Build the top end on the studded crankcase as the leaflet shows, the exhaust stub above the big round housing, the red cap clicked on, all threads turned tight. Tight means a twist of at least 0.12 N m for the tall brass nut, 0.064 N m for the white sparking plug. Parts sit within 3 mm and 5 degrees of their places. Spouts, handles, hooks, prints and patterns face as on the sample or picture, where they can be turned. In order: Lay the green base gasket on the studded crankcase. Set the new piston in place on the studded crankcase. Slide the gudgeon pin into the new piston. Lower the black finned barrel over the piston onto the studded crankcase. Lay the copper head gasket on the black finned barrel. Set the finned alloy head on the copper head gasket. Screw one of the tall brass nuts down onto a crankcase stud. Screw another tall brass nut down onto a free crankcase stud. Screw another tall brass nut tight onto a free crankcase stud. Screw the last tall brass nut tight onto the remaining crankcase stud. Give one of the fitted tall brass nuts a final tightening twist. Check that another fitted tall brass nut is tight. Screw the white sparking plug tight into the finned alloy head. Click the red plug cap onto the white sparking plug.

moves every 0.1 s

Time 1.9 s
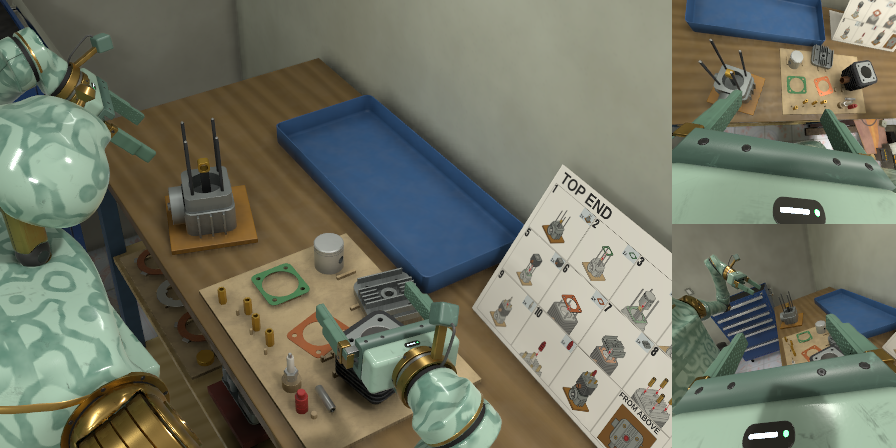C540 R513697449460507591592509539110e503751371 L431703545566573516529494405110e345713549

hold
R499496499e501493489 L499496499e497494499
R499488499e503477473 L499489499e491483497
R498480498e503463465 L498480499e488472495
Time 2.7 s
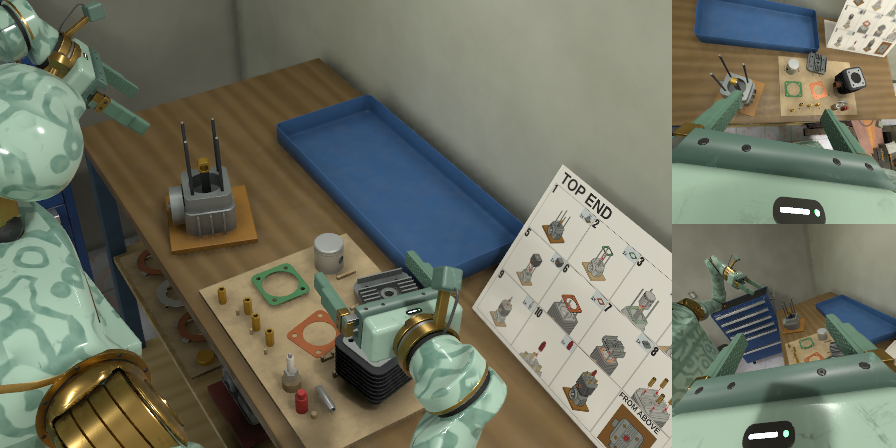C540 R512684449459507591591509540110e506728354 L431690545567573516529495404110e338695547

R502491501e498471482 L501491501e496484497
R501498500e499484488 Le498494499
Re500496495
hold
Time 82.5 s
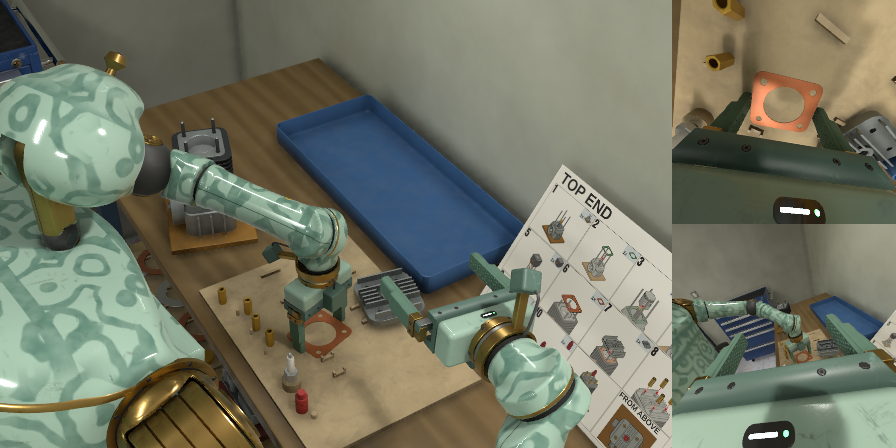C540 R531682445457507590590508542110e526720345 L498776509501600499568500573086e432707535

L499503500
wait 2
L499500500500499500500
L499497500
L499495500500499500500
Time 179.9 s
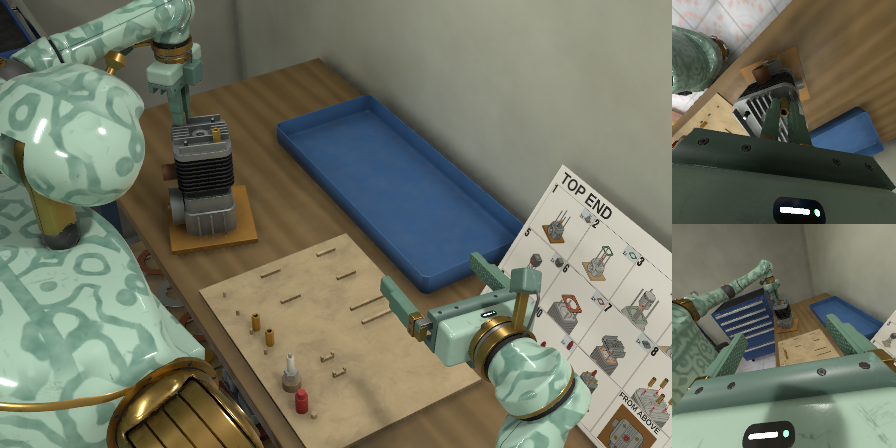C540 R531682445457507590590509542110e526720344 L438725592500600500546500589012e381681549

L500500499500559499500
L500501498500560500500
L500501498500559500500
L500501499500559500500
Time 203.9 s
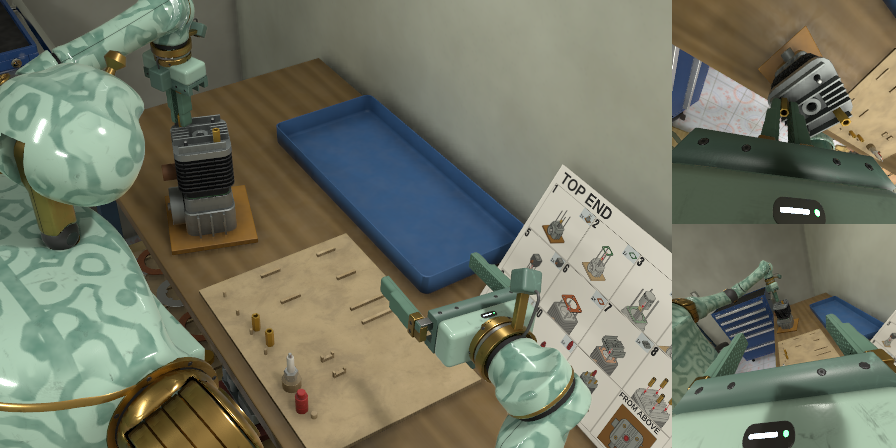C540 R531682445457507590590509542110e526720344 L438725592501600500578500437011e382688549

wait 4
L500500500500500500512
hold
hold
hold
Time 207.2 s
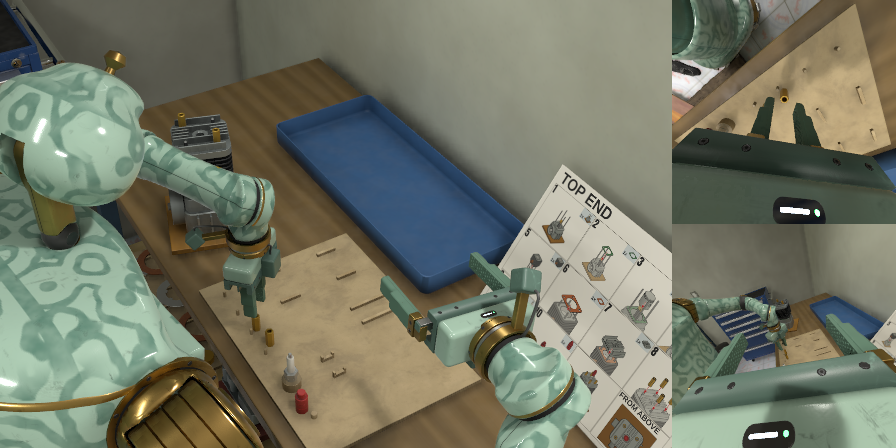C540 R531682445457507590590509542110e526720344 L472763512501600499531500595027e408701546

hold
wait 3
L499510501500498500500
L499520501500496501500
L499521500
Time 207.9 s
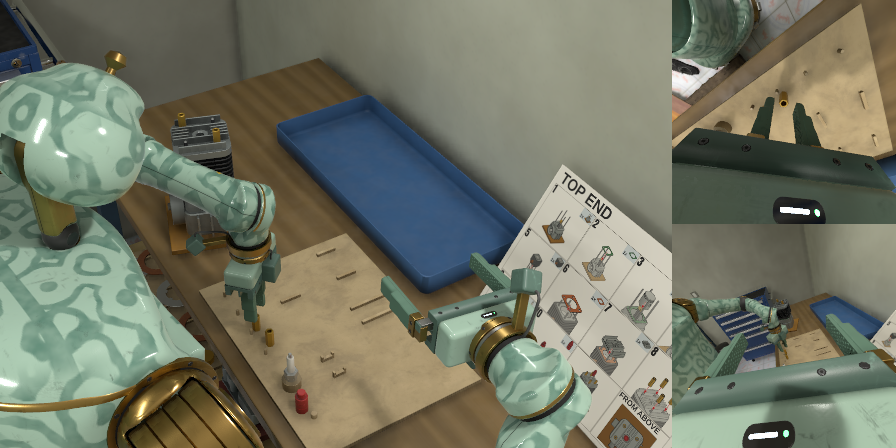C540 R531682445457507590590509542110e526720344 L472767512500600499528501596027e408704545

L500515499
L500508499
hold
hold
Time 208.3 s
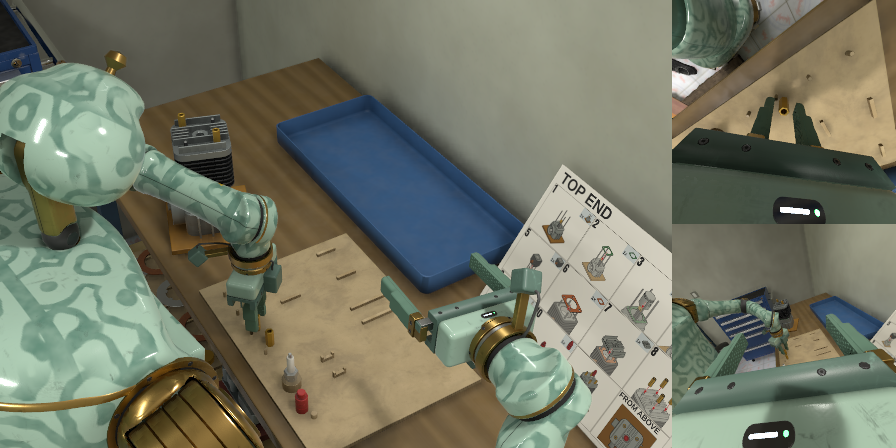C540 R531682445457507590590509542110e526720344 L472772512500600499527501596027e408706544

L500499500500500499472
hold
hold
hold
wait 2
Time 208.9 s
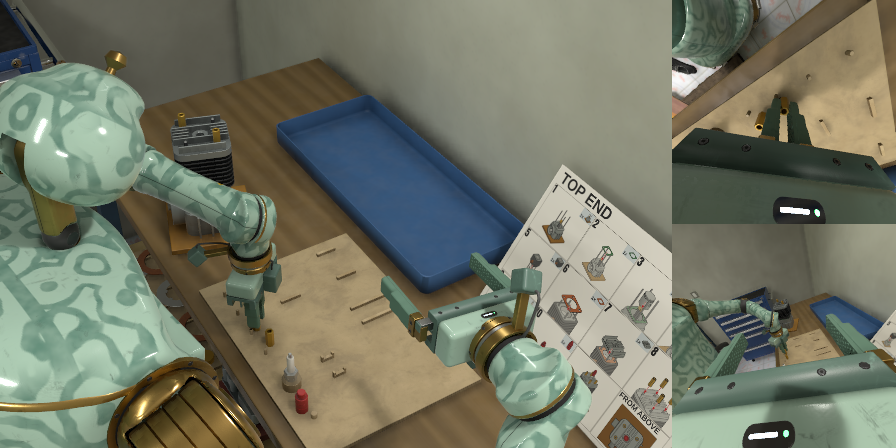C540 R531682445457507590590509542110e526720344 L472772512500600499527501596011e407706544

L499489500500494500500
L498477503500486500500
L493465514500478500500
L488458524500471501500
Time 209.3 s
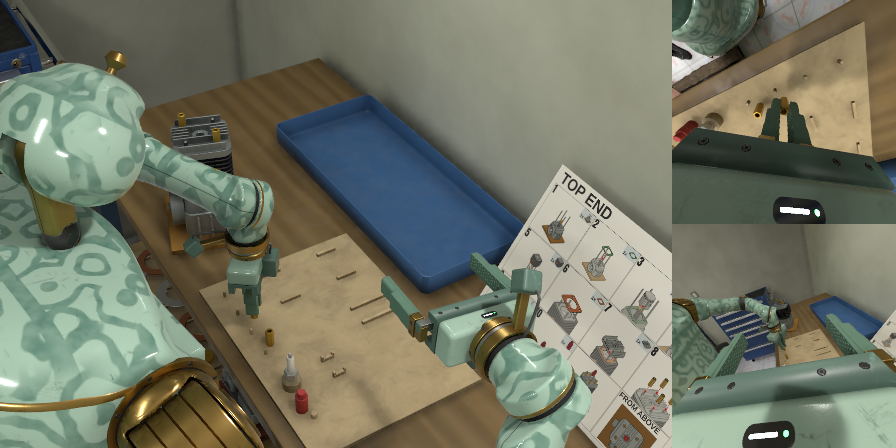C540 R531682445457507590590509542110e526720344 L471763514501600499509500600011e406700546

L485455530500463501500
L483457532500458500500
L482458534500456500500
L482460535500455501500
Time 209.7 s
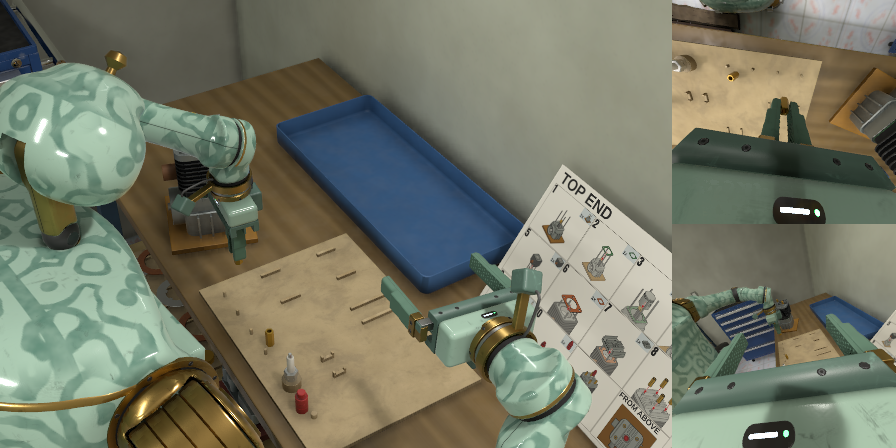C540 R531682445457507590590509542110e526720344 L464745528501600500452501588011e395687550

L482462536500455501500
L481463537500456500500
L480465539500456500500
L479467540500455500500
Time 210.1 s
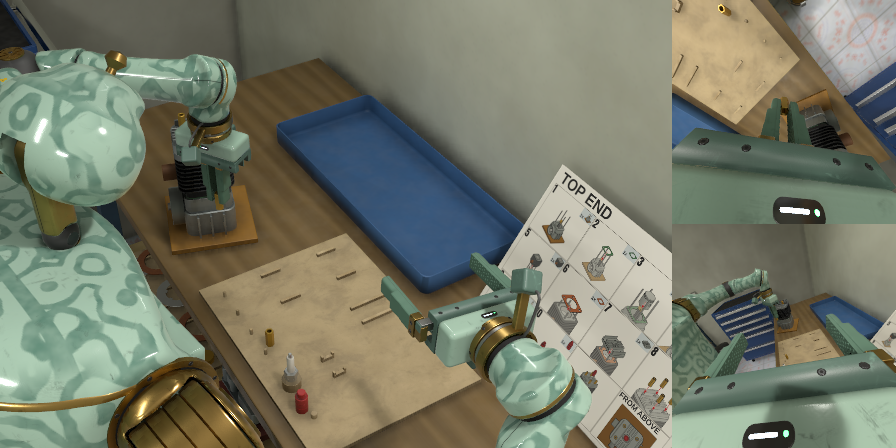C540 R531682445457507590590509542110e526720344 L456729544500600499408501540011e384677550

L478471542500455501500
L478474543501455501500
L477479545501455500500
L477486545501457500500
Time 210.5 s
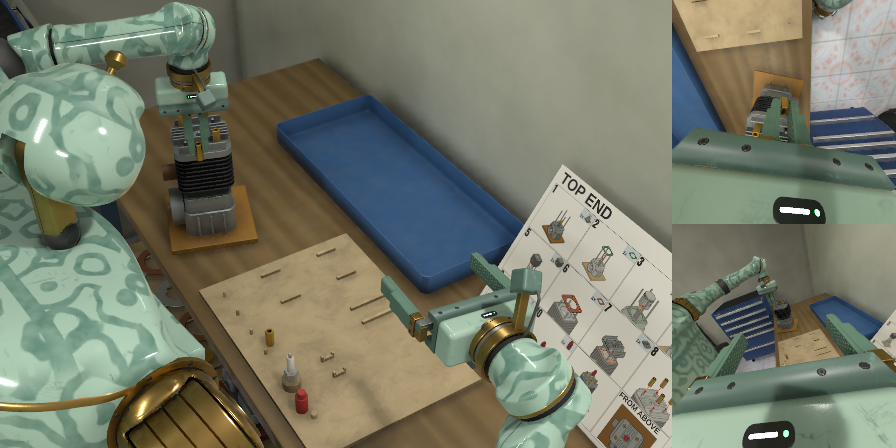C540 R531682445457507590590509542110e526720344 L448718563500600499403500474011e377671549

L479497540500463500500
L483506532501470501500
L490506519501482501500
L496503506501494500500
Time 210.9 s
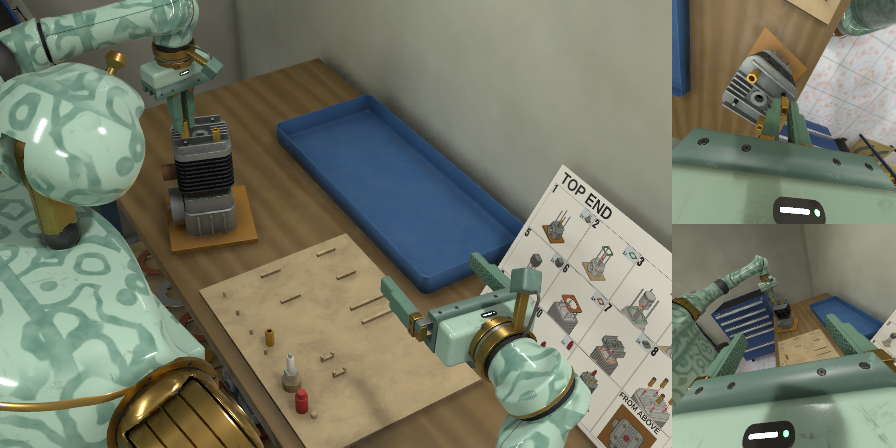C540 R531682445457507590590509542110e526720344 L441718576500600499423499436011e375671548

hold
L500500499
hold
hold
L500501499
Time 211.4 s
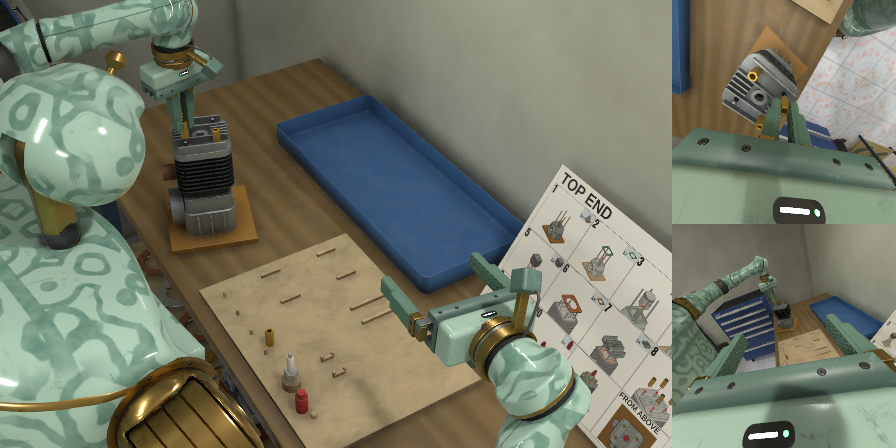C540 R531682445457507590590509542110e526720344 L441719577500600500424500435011e375671548

L500503499
L500505500
L500505500
L500505500
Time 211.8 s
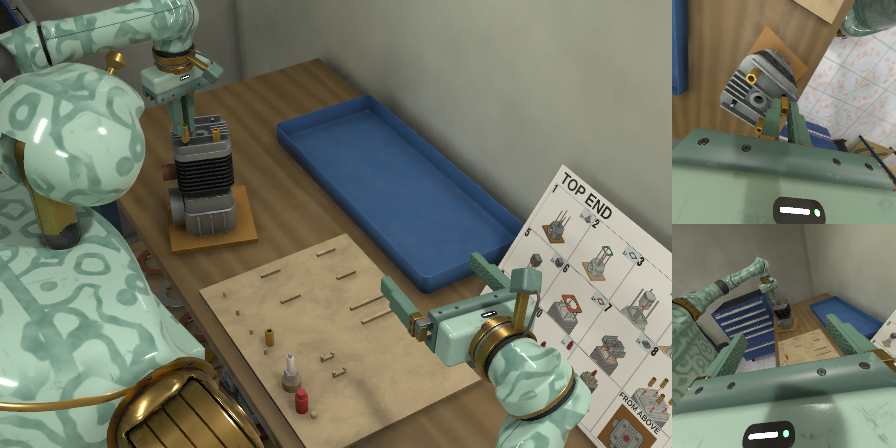C540 R531682445457507590590509542110e526720344 L441721577500600500424500435011e375672548

L500505499
L499505499
L500506500
L500505500
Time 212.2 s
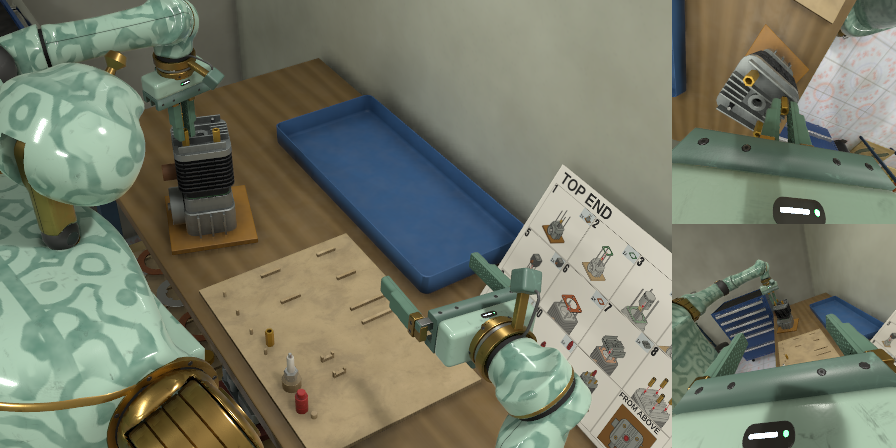C540 R531682445457507590590509542110e526720344 L441724577500600499424499435011e375673548

L500505500
L500504500
L500505500
L500500500
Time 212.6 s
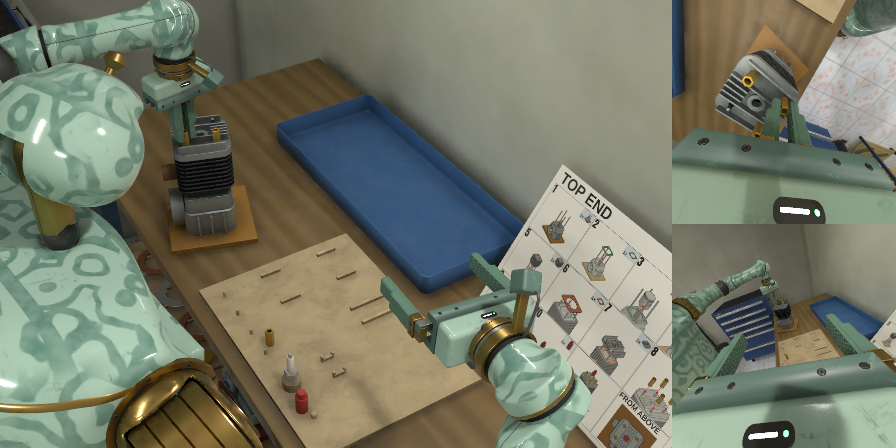C540 R531682445457507590590508542110e526720344 L441724577500600499424500435011e375673548

hold
hold
hold
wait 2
L501500500500524500500
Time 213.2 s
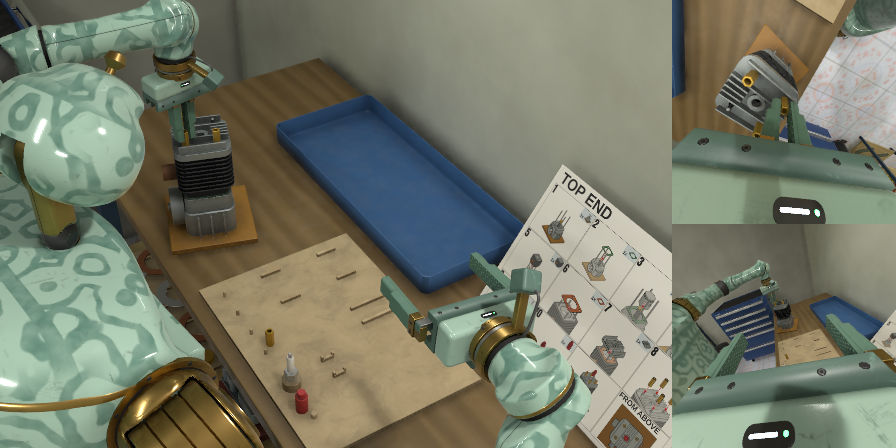C540 R531682445457507590590509542110e526720344 L441724577500600499422500438011e375673548

L501500500500549500500
L501500500500559499500
L501500500500559499500
L501500500500559500500
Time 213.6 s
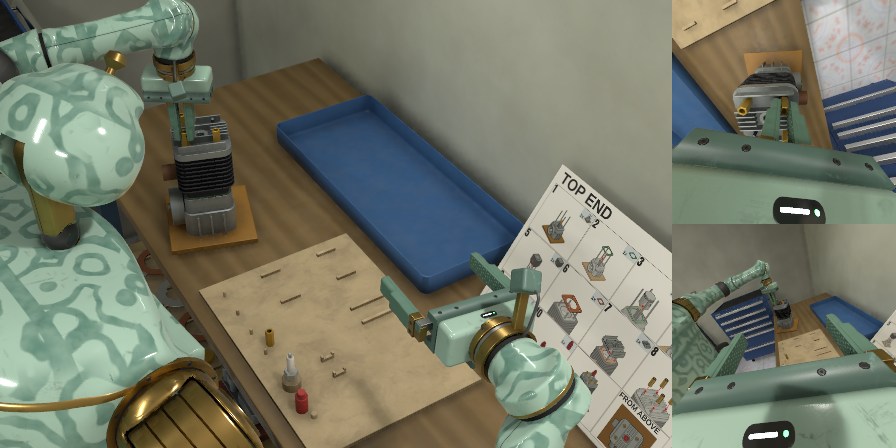C540 R531682445457507590590509542110e526720344 L441724577500600500402500518011e375675548

L501500499500560500500
L501500499500559499500
L501500499500559500500
L501500499500559500500
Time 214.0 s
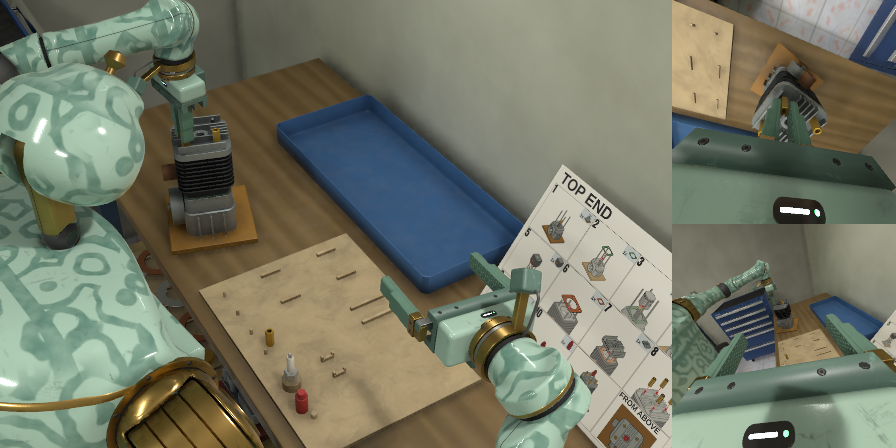C540 R531682445457507590590509542110e526720344 L441724577500600500451500587011e375677548

L501500499500559500500
L501500500500560500500
L501500500500560500500
L500500500500559500500e500502500
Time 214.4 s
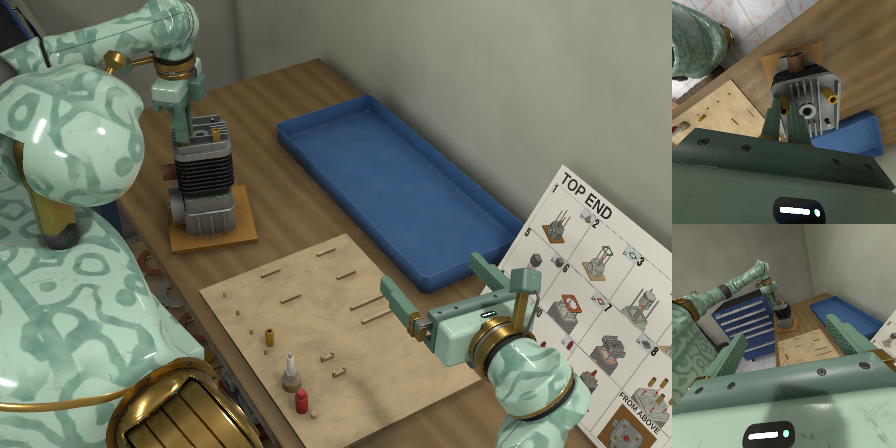C540 R531682445457507590590509542110e526720344 L441724577500600500536500593011e375679548

L500500500500559500500
L500500500500559500500
L501500500500559500500
L501500500500559500500
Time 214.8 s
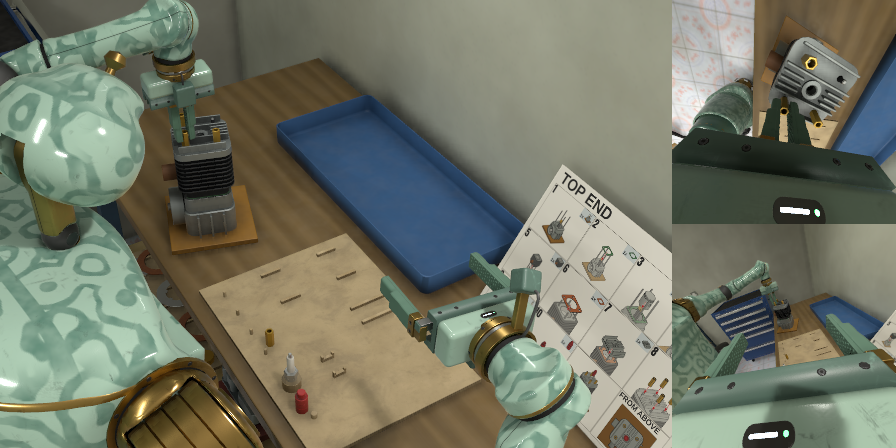C540 R531682445457507590590509542110e526720344 L441724577501600500594499533011e375681548

L501500500500559500500
L501500500500559500500
L500500500500560500500
L501500500500560500500
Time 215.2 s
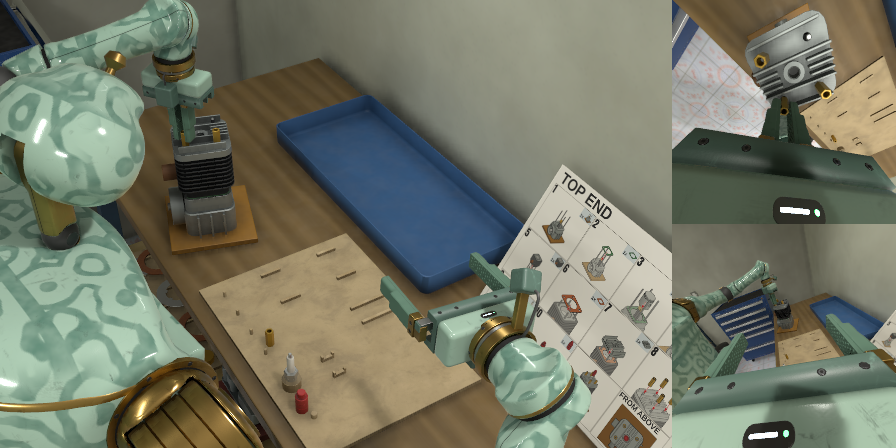C540 R531682445457507590590509542110e526720344 L441724577501600500586499449011e376683548

L501500500500559500500
L501500500500559500500
L501500500500555500500
L501500500500535500500
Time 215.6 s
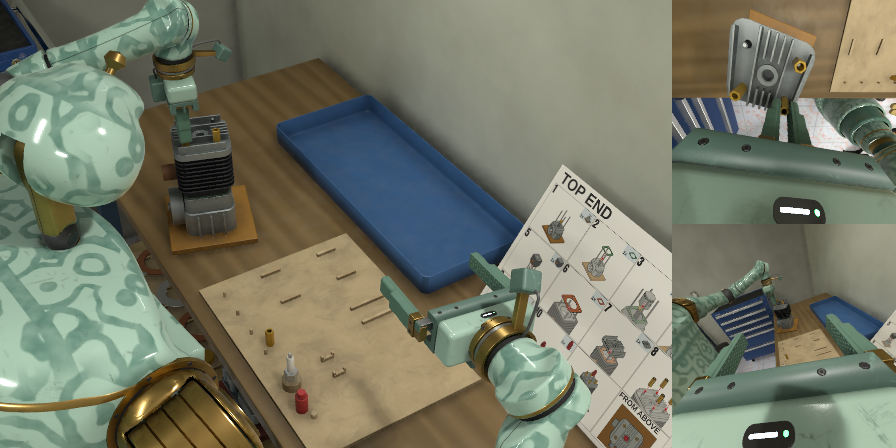C540 R531682445457507590590509542110e526720344 L441724577500600500529499404011e377686548

L501500500500513500500
hold
hold
L500500500500500500500
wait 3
L500500500500500500500
hold
hold
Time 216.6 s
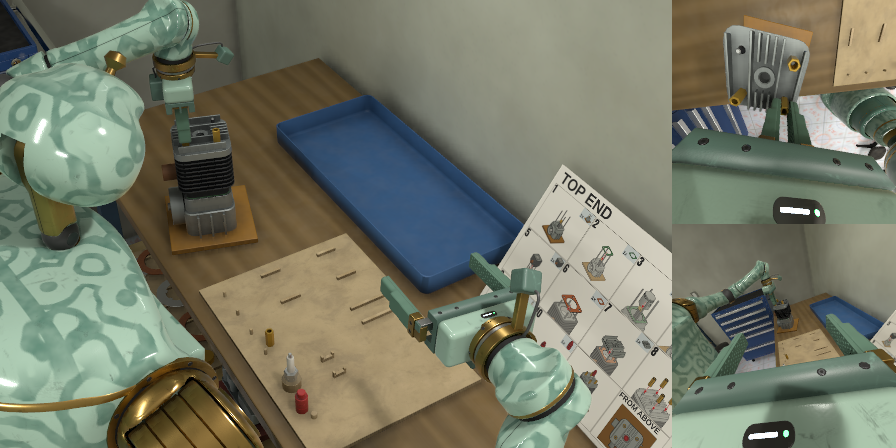C540 R531682445457507590590509542110e526720344 L441724577500600500517500401011e377687548

hold
L500500500500500500511
hold
hold
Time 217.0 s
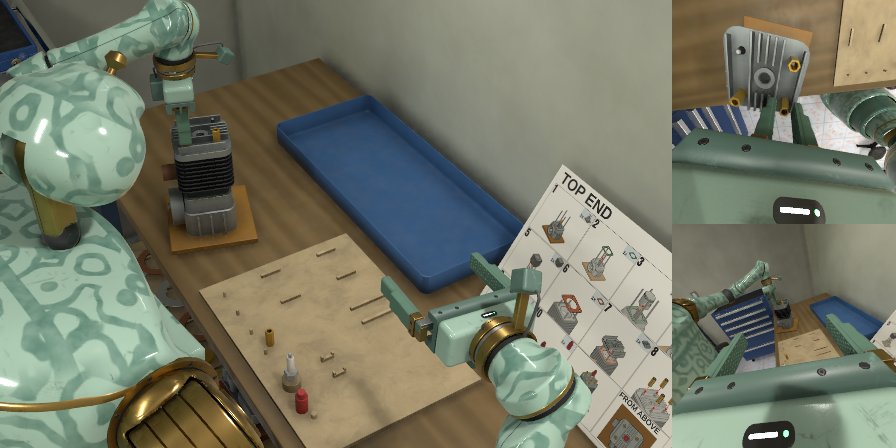C540 R531682445457507590590509542110e526720344 L441724577500600500517500401022e377687548

L500499499500484500500
L500499499500460500500
L499500500501446500500
L499500500501442500500
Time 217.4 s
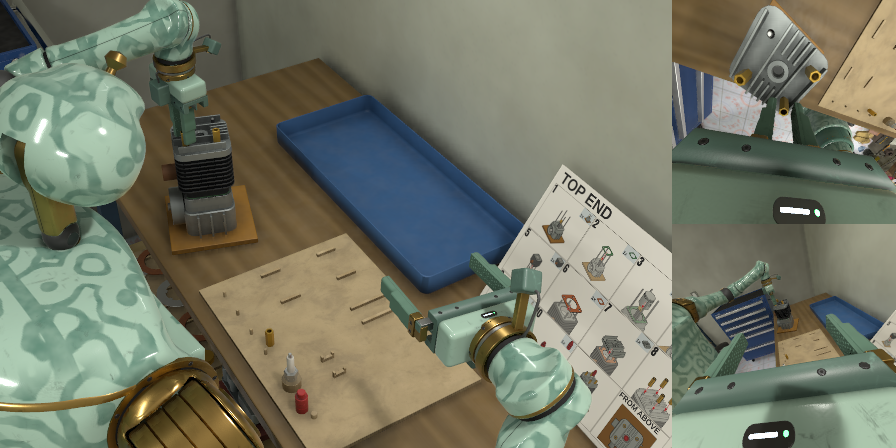C540 R531682445457507590590509542110e526720344 L441724577500600500569500427022e376685548

L499500499500441500500
L499499499500440500500
L500499500500440500500
L500499500500441500500
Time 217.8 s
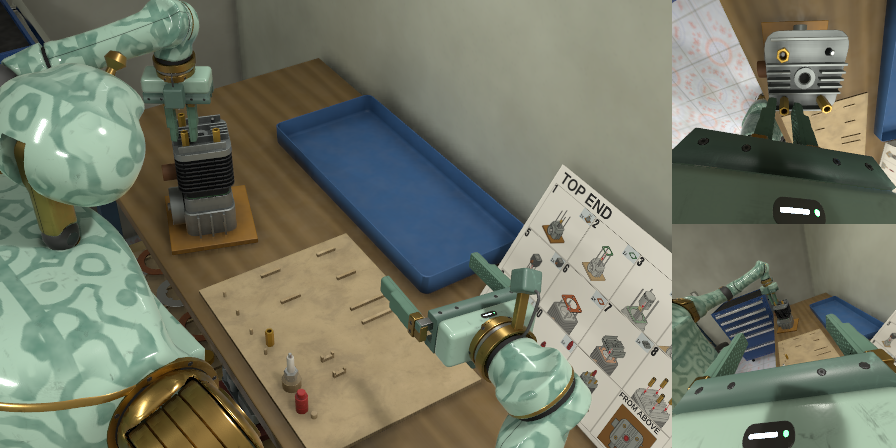C540 R531682445457507590590509542110e526720344 L441724577500600500600500506022e376682548

L500500500500441500500
L500500499500441500500
L500499499500441500500
L500499500500441500500
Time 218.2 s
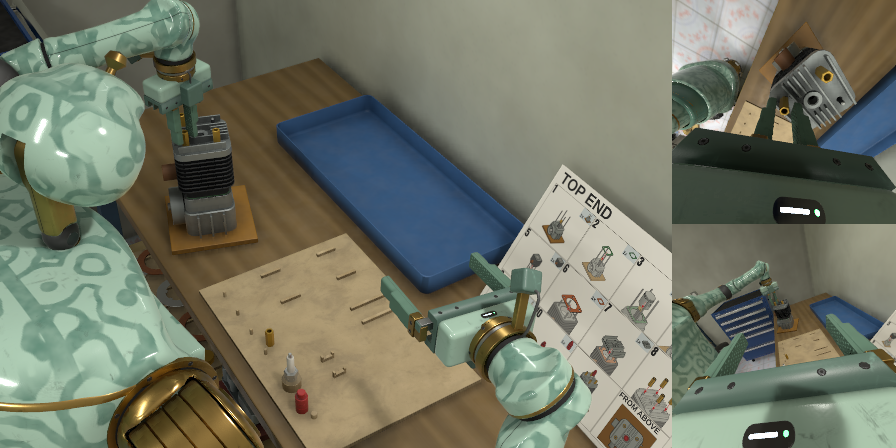C540 R531682445457507590590509542110e526720344 L441724576500600500559500581022e375680548

L500500500500441500500
L499500500500441500500
L499499500500441500500
L500499500500441500500
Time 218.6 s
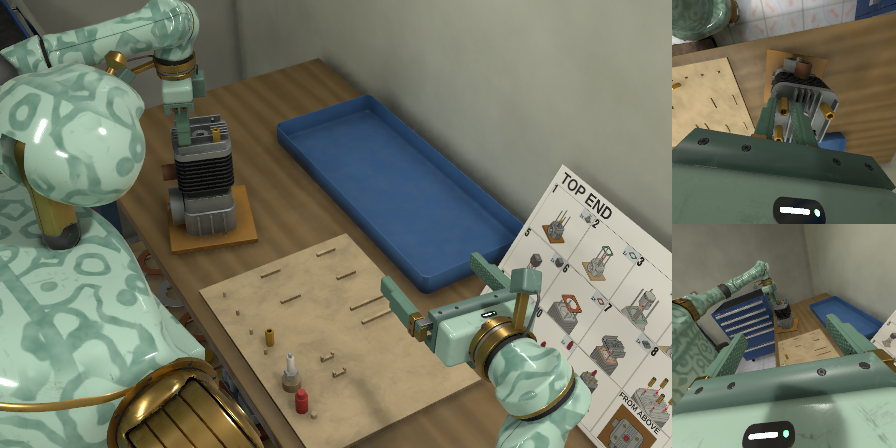C540 R531682445457507590590509542110e526720344 L441724577500600500476500597022e375678548

L500499499500441500500
L500500499500441500500
L499500500500441500500
L500499500500441500500
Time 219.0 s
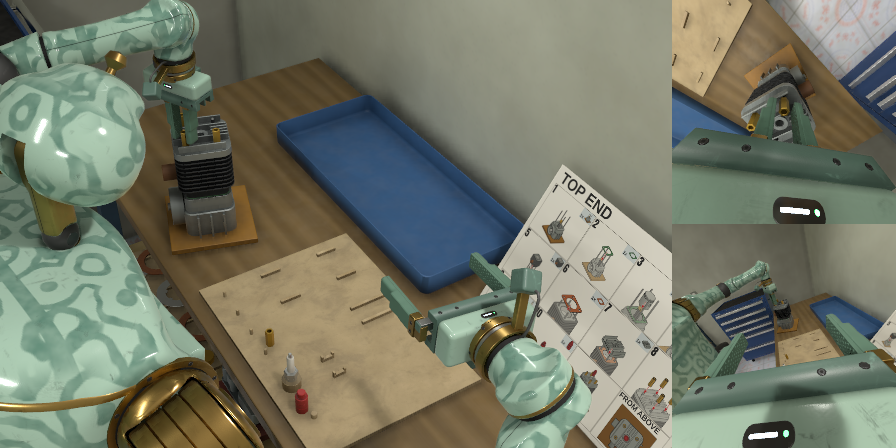C540 R531682445457507590590509542110e526720344 L441724577500600500410500544022e375677548

L500499500500441500500
L500500500500441500500
L499500500500442500500
L499499499500442500478
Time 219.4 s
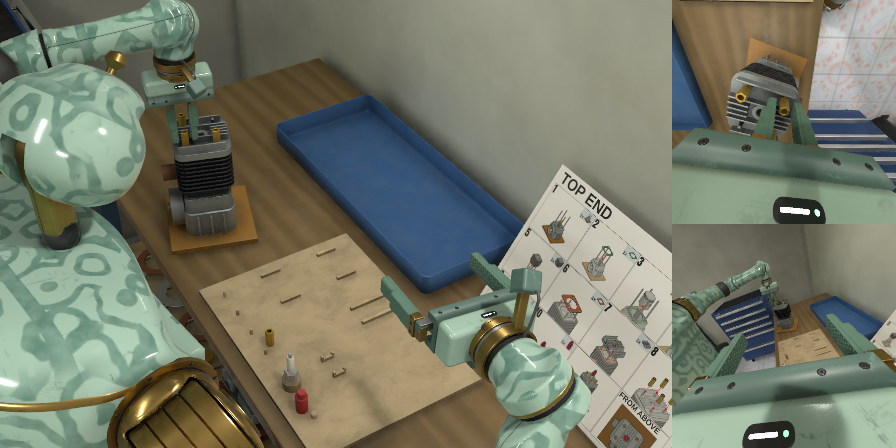C540 R531682445457507590590509542110e526720344 L441724577500600499408500460022e375675548

L500499499501456500500
L500500499501479500500
hold
hold
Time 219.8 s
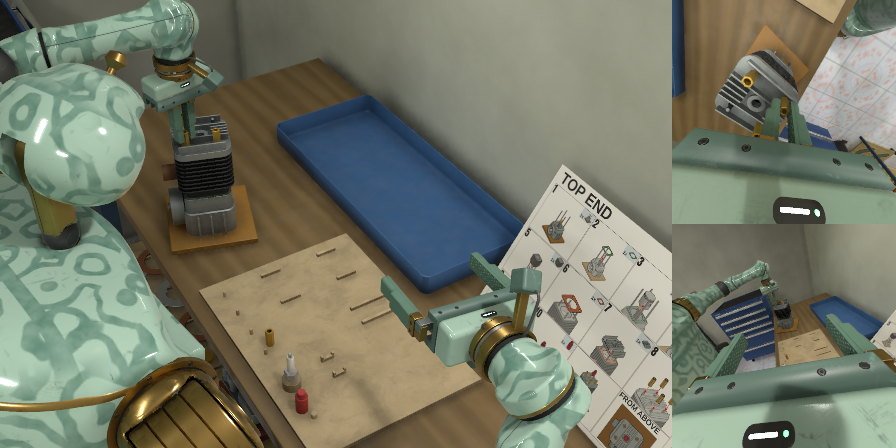C540 R531682445457507590590509542110e526720345 L441724577500600500424500435012e374674548

L500500500500516500500
L500500500500539500500
L500500499500554500500
L500500499500559500500
